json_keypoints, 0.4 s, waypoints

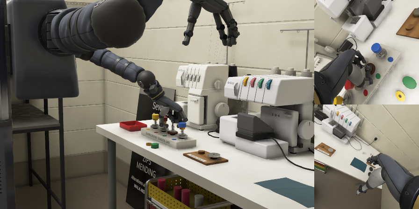R 380 -362 1138, 0 0 -100, 100 0 0, 96, tips 15 -12 123, 21 106 124, 4 106 125, -13 107 122, -28 104 102. L 566 181 794, 0 0 -100, -95 32 0, 18, tips 17 -24 106, 17 -70 108, 6 -43 74, -10 -40 66, -22 -40 59. Base. Camera -169 -1252 1134, 42 90 -15, 91 -42 1
{"right": {"points": [380.5, -362.3, 1258.0, 322.4, -362.3, 1138.0, 438.4, -362.5, 1137.9], "thumb": [14.9, -12.0, 123.1], "index": [21.1, 105.7, 124.2], "middle": [3.9, 106.3, 125.3], "ring": [-12.5, 106.7, 121.6], "little": [-28.1, 104.4, 102.2]}, "left": {"points": [566.1, 181.3, 914.1, 547.9, 187.2, 794.1, 583.8, 175.1, 794.0], "thumb": [16.7, -23.7, 105.8], "index": [16.9, -69.8, 107.6], "middle": [6.3, -43.3, 74.3], "ring": [-10.0, -40.3, 65.7], "little": [-21.6, -39.5, 59.2]}, "base": [0.0, 0.0, 0.000]}

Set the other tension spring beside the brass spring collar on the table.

{"right": {"points": [380.3, -362.3, 1258.0, 322.2, -362.4, 1138.0, 438.2, -362.5, 1138.0]}, "left": {"points": [566.2, 181.1, 906.0, 548.9, 186.8, 786.0, 583.4, 175.1, 786.0], "thumb": [17.2, -25.6, 105.8], "index": [17.3, -67.2, 107.6], "middle": [6.3, -43.3, 74.4], "ring": [-10.1, -40.0, 65.4], "little": [-21.8, -39.4, 58.9]}, "base": [0.1, 0.0, 0.000]}
